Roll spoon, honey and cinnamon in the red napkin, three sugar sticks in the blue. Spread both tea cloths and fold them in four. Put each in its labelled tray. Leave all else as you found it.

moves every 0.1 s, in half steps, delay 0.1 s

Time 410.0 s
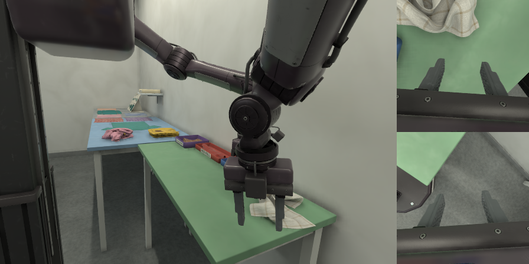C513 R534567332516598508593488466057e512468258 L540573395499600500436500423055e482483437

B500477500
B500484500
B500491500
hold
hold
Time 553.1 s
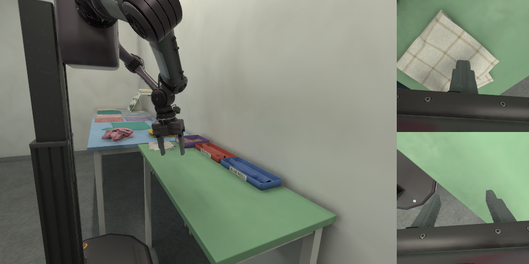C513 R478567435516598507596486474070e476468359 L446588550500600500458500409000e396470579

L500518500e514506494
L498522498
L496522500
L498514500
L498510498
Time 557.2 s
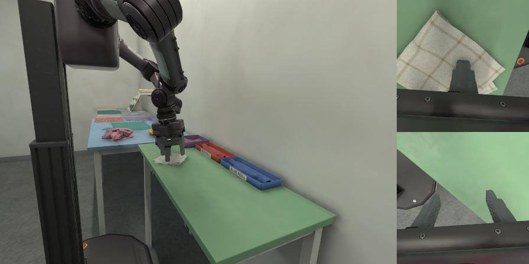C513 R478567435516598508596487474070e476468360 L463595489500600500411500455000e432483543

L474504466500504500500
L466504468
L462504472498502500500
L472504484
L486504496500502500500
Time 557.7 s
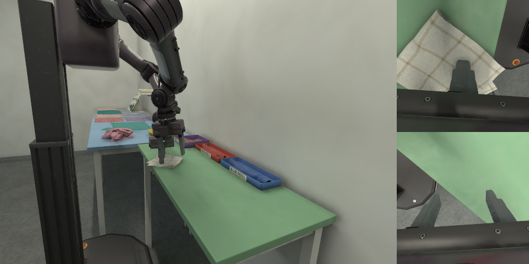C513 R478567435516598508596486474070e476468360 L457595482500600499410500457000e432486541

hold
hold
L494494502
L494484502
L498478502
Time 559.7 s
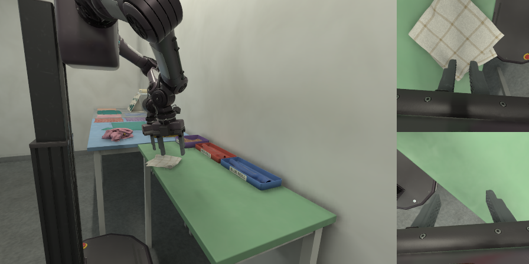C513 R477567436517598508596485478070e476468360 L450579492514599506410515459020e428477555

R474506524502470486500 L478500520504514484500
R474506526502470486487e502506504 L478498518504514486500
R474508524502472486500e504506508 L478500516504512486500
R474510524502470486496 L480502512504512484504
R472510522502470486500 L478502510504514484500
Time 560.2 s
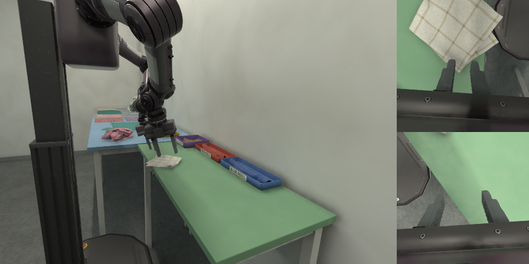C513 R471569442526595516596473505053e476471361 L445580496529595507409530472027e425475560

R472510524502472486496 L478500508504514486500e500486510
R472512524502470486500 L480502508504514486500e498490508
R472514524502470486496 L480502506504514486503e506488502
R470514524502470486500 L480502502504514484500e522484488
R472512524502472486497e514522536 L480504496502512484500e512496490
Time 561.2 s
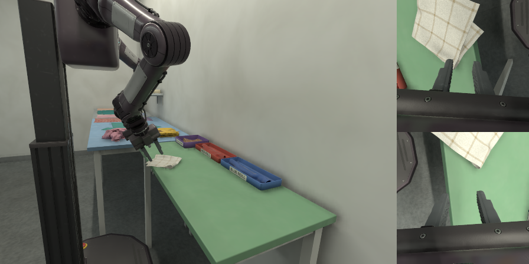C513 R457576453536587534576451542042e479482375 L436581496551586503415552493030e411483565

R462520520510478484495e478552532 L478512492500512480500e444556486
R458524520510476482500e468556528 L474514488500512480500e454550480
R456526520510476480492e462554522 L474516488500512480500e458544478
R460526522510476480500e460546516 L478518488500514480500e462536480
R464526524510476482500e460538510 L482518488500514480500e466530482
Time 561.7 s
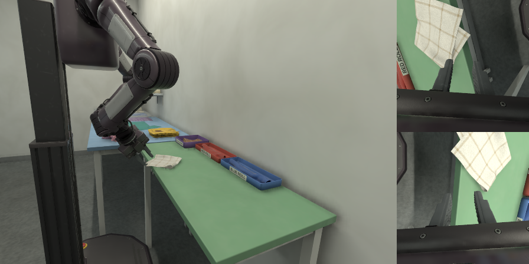C513 R446583459540576551556436552034e470496382 L429586494565576496424565503030e398496560

R470526524510476482500e462532506 L488518490498514480500e466526484
R476528526510476482497e466528504 L492520492498514480500e464522488
R484530526512478484500e468522504 L500522492498512482500e466520486
R488530526514482488500e470520504 L506524488498510484500e472518484
R494532524514484488500e470520504 L512528484498512486500e476520480
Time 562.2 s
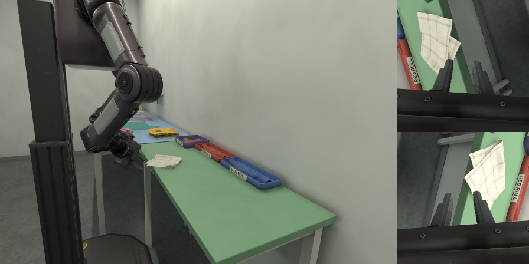C513 R440592466539563567533423554031e461504383 L428592491577563487438578511030e389502556

R498528522512486490500e472518506 L514528482498510486500e480518480
R498516512506490494500e484508502 L510516490498506492500e488512486
R498504504502496498500e496502500
hold
hold
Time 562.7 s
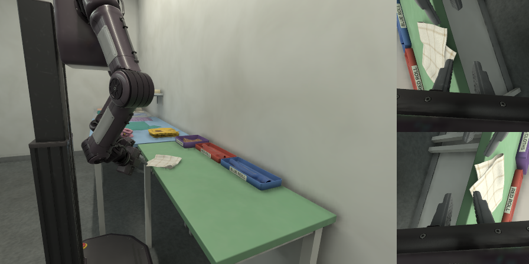C513 R440596469537557573525418551031e457506384 L431596489580558482444582513030e386505553

R502500506 L508500498
R506500516 L516500494e498500500
R510500520 L520500494e494500500
R510500518 L520500494e494500500
R510500518 L522500494e498500500
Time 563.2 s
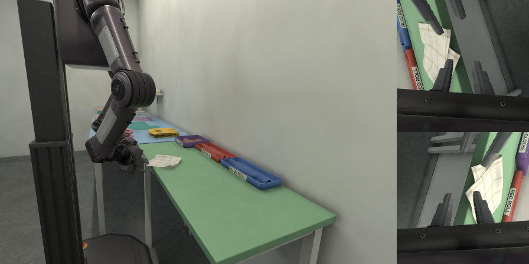C513 R442596473537558573526418552031e457506386 L435596488580558482444582513030e385505553

R510500520 L520498494e498502500
R510498520 L520498494e498502500
R508498518 L518500496e498502498
R504500510 L510500496e498500498
R500500502
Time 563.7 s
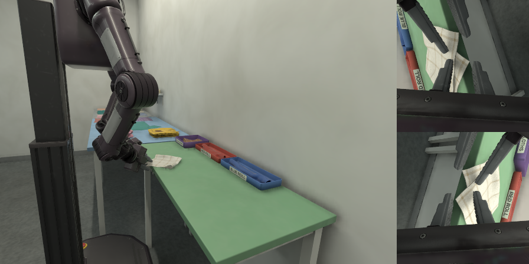C513 R445596478537558573526418552031e459507388 L440596487580558482444582513030e384505553

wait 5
R500500498
hold
hold
hold
R498498500500500500492 L500498500500500500493
R500496500500500500486 L500496500500500500487e490500502
R500496500 L502496500e484500502
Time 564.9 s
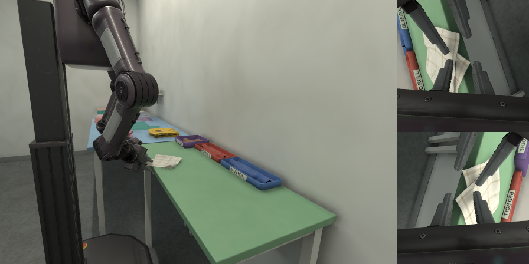C513 R445596478537558573526418552031e459507388 L440596487580558482444582513030e384505553

R500496500500500500479 L500496498500500500480e488502502
R500496500 L500496500e494500502
R500496500 L500496498
hold
hold
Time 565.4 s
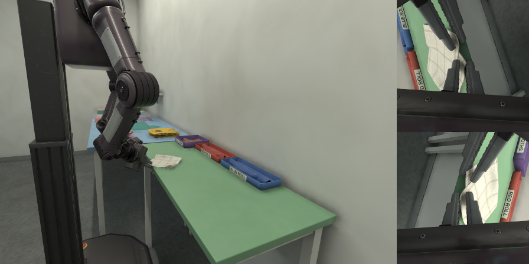C513 R445595478537558573526418552009e459506388 L441595486579558482443582513010e382505554

R498498500500500500497 L498500500500500498497
L498498500
R498498498500500500505 L498498500500500500504
hold
hold
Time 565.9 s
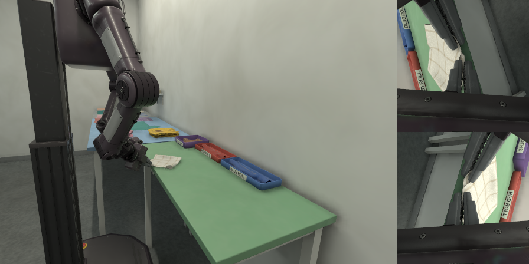C513 R445595478536558573526418552003e459506387 L441595487580557482444582513004e382505554

R500500500500500498495 L498500498500500500495
hold
R498498500
L500498500
L498500500
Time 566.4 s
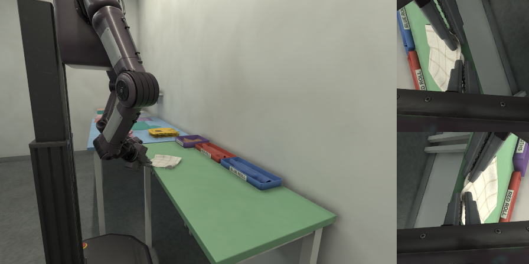C513 R445595478537558573525418552003e459506388 L441595486580557482444582512002e382505554

hold
hold
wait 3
R504482496496502504500 L500480506504500504500
R512460494492502506500 L502458514506500510500
R516450496490502504500 L506450516506500510500
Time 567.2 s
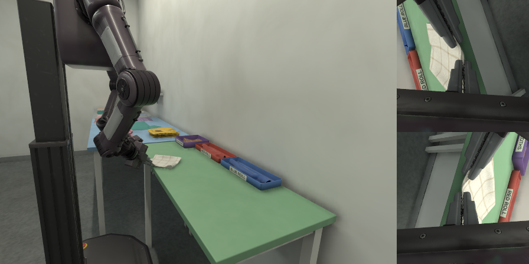C513 R446590478536560571528420554002e462504385 L441590488578561483441579514002e382502558

R514452498490504504500 L508452514506502510500
R516454496492508508500e524476486 L508454514514506508500
R518456496494514510500 L508454516522512508500
R520458496494516510500 L508456516524514508500e516468528
R520458494494518508500 L510458516524514508500
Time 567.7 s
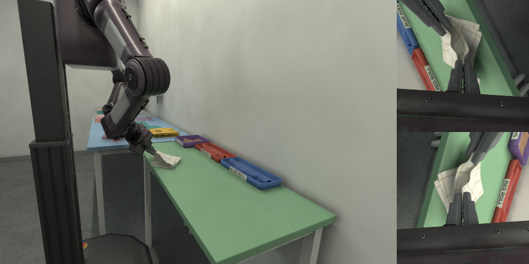C513 R451578477538568562539427557002e468497380 L444578493571569487436571530002e383493567

R522458496494518508500 L510460516526514508500
R522460496494518510500 L512460518526514508500
R522460496494516510500 L512460518526514508500
R522460494494516510500 L512460516524514508500
R522460494494518510500 L512460516524514508500
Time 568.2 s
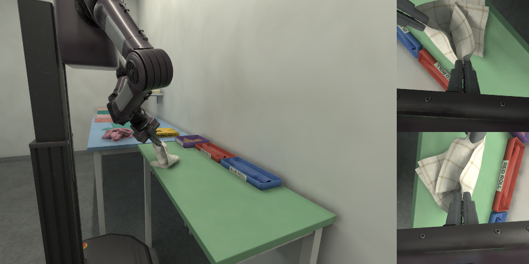C513 R458566476541575552554435553002e470493376 L447567498564577496437555555002e386486572

R522462494494518508500 L512462518526514508500
R520464496494518508500 L512464518526514508500
R518466496494518510500 L510464516524514508500
R516466494496516508500 L508466512522520508500
R516466494498512506500 L508466510520526510500
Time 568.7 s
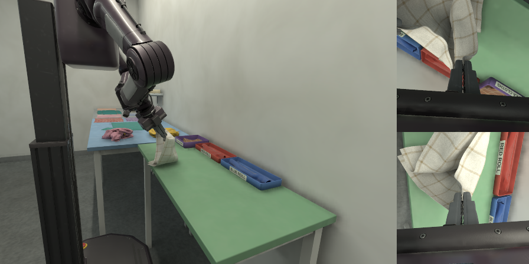C513 R464557474542581540568443546002e471491374 L451557502558582505444535575002e388480576

R516466496498512506500 L506466510520528510500
R514466496498514506500 L504468512520528510500
R512468496500514506500 L504470510520528510500
R514470494500512504500 L504472512520528510500
R514472494498512504500 L506472512518528508500
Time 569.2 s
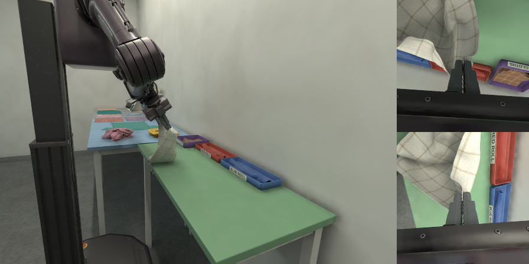C513 R469548474542584534576447538002e465492368 L453548506551586506463515592002e376484574

R514472496498512504500 L506472510518526508500
R510476496498510504500 L506476510518522508500e488588424
R508480496500508502500 L504482512514518506500e488584414
R508484496500508502500 L512478498512518502500e472592380
R508484498500508502500 L510480500512516502500e442596326
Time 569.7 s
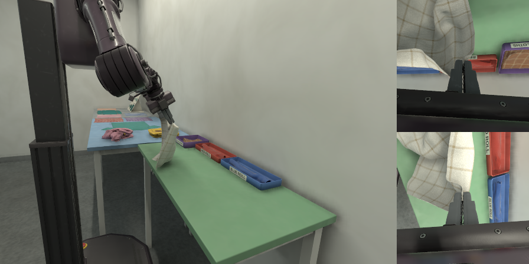C513 R472542473542586529581450532002e456497367 L456541508548587507483501599002e370505552

R506482496498508504500 L500484512514516506500e434576292
R508478494498510504500 L496484518518518510500e460542300
R510476496500512504500 L500478516520522510500e490516336
R514474496498512504500 L506474514520526510500e510504382
R514474496498512506500 L510472514520530510500e518500420
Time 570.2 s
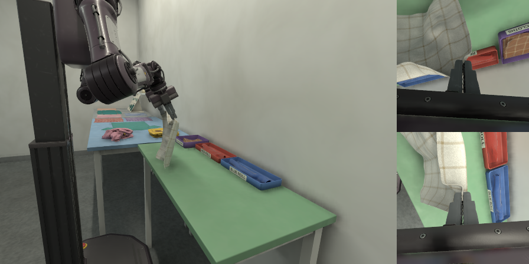C513 R475536471540588524585454525002e450502370 L456536512542590512503485599002e361516505

R512474498498514506500e482522522 L508472512520530508500e518498450
R510476496498514506500e490518522 L504474512520528508500e518500470
R510474494498514504500e500514522 L502474512522528510500e516500486
R508478496498512504500e502510520 L502478510518526508500e514502496
Re502506512 L502488504
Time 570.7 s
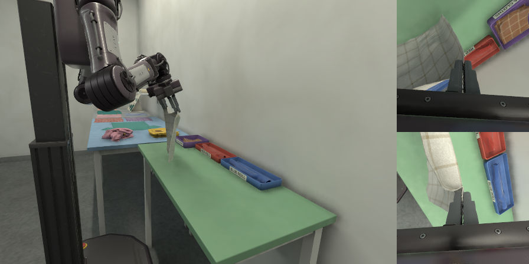C513 R479529470538591518590459514002e447506376 L457530515538591518531469590002e365516496

R500498500
L498498500
hold
hold
hold
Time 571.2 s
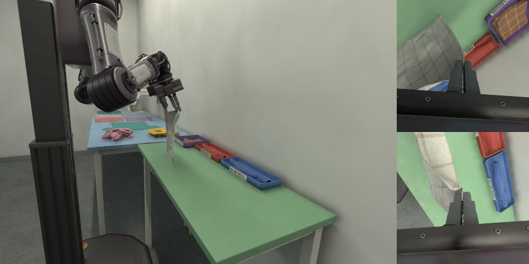C513 R479529470538591518590459514002e447507376 L458529515538591518532469590002e366516496

R496498500
hold
hold
hold
hold
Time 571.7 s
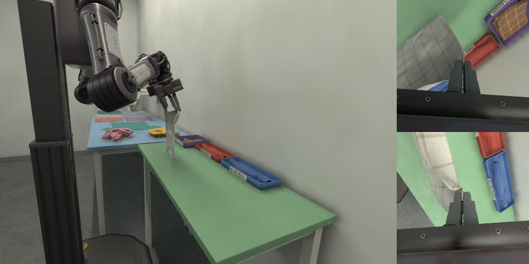C513 R479529470538591518590459514002e448507376 L458529515538591518532469590002e366516496

hold
hold
hold
hold
hold
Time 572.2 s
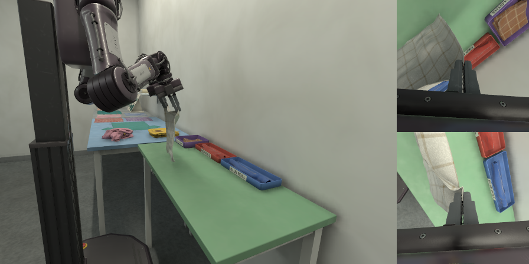C513 R479529470538591518590459514002e448507376 L458529515538591518532469590002e366516496

hold
hold
hold
hold
hold
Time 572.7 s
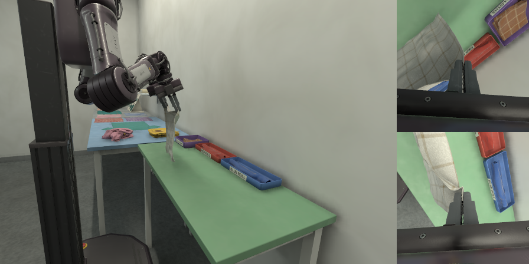C513 R479529470538591518590459514002e448507376 L458529515538591518532469590002e366516496

hold
hold
hold
hold
hold
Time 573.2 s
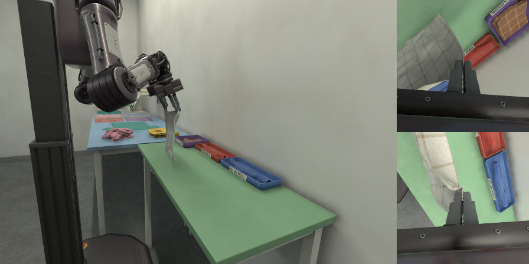C513 R479529470538591518590459514002e448507376 L458529515538591518532469590002e366516496

hold
hold
hold
hold
hold
B498500500
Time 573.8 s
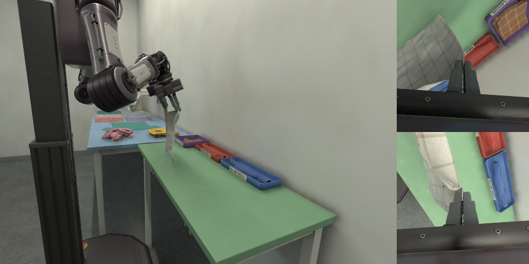C513 R479529470538591518590459514002e448507376 L458529515538591518532469590002e366516496

B489500500
R496498500 B473500500
B459500499
L484494494502502498500 B450500499
B448500499
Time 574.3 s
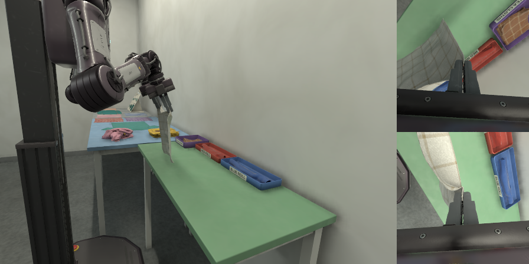C513 R464529463538591518590459514002e433506368 L443529508538591518532469589002e350515489

B453500499
B465500499
B481500500
hold
hold
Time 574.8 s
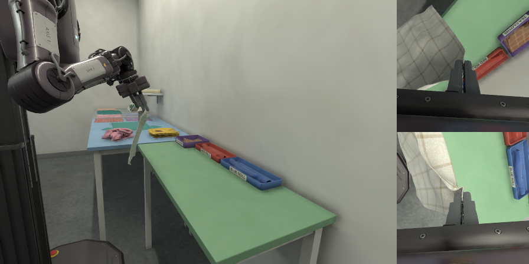C513 R449529456539591518590459514002e418507363 L428529501539590518533468589002e336516483

hold
hold
hold
hold
hold
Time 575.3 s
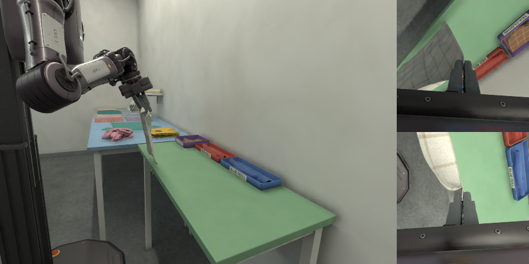C513 R450529456538591518590459514002e419506362 L429529501538591518533468589002e336516483

hold
hold
hold
hold
hold
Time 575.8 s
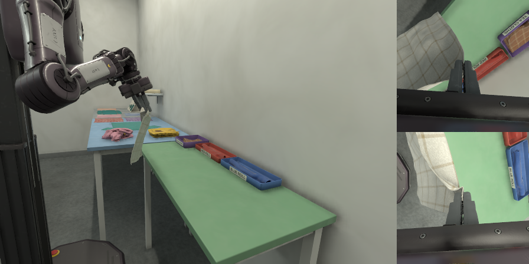C513 R450529456538591517590459514002e418507362 L429529501538591518533469589002e336516483

hold
R500522496498502504500 L494522504498500504500
R500546492498502510500 L492546508496500508500
R500554492496502510500 L492554510494500510500
R500552492496504510500 L492550510496500510500
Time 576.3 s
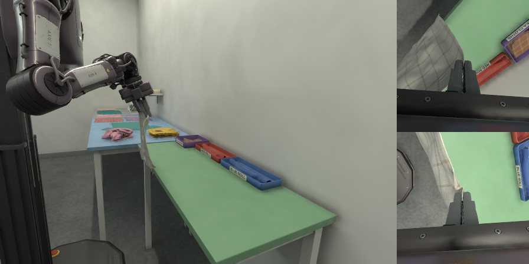C513 R450537455533593516593465513002e411509363 L428537503533593516534473590002e335516485

R500552492496504510500 L492552508496500510500
R498554494496504510500 L494552508496500510500
R500552494496504510500 L494552508496500510500
R500554494496504510500 L496554506496500510500
R500554494496506510500 L496554504496498512500
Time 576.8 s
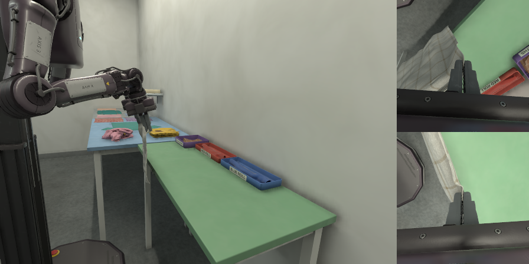C513 R450552454524596512596475511002e398513369 L427552504525596511537481591002e335517492

R500554494494508510500 L496554504496498512500
R500556496494508512500 L496556504496500512500
R502558496494510512500 L496556504496500512500
R502556496494510510500 L498556504496498512500
R502554496494510510500 L498556504498498510500
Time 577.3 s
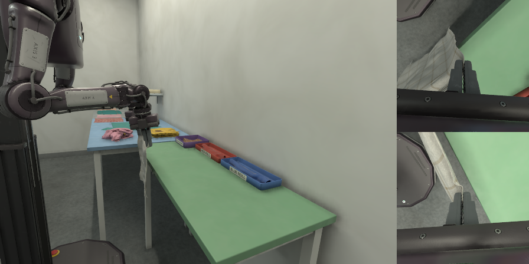C513 R450568454513599507599486504002e390516378 L427568504513599505538490592002e339517500

R504554496494510510500 L500554504496500510500
R506552498494510512500 L500554506496500512500
R506550498494512514500 L502552506496498514500
R508550498492512514500 L504550506494496516500
R512548500492512514500 L508548508494496516500
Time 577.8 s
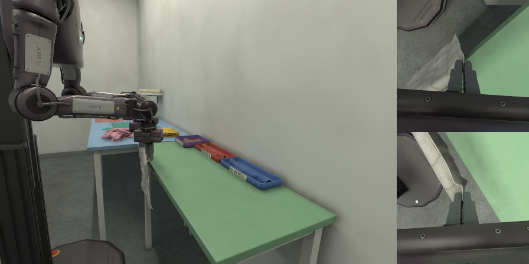C513 R451583455501600501600499495002e389517390 L428583504501600499538500593002e346517506

R514544500492514514500 L508544508496498516500
R510524500494508508500 L504524506498500510500
L500506504
hold
hold
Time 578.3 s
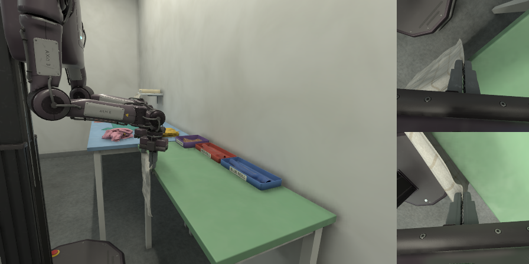C513 R453589455493600498599506489002e391518397 L430589505494600496538505593002e353517507

hold
R504498496498502500500
hold
B501500500
B508500500
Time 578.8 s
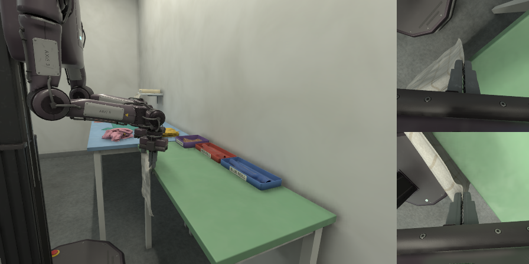C513 R453589456493600498599507488002e391518397 L430589505494600496538505593002e353517507

B519500500
B531500500
B539500500
B544500500
B544500500
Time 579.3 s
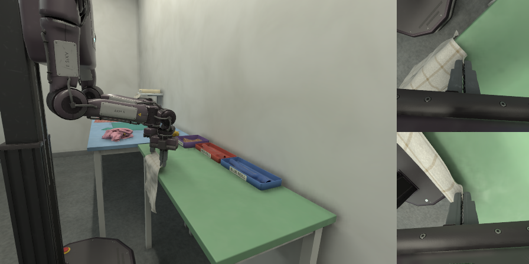C513 R469589463493600498599507488002e407518404 L445589513494600496538506593002e369517514

B540500499
B532500499
B521500500
B508500500
hold
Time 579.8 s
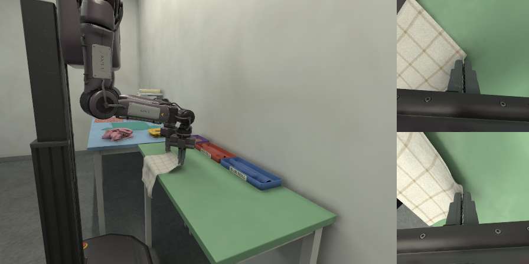C513 R483590469493600498599507488002e420518410 L460589519494600496538506592002e382517520

hold
hold
hold
hold
hold
